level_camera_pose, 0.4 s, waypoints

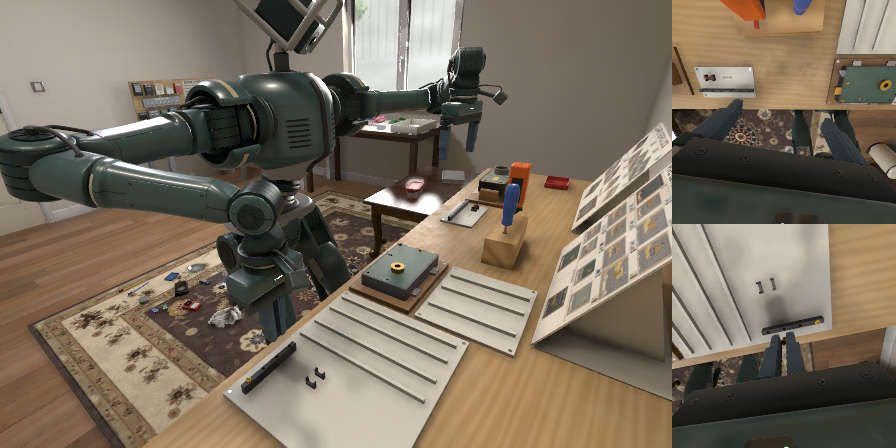R -110 374 422, 0 100 0, -61 0 -79, 8. L 307 209 883, -1 100 1, -77 0 -64, 110. Base. Camera 454, -1 42 91, 100 3 0
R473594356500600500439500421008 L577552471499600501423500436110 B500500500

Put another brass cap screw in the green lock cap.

R500592382500600501439501421000
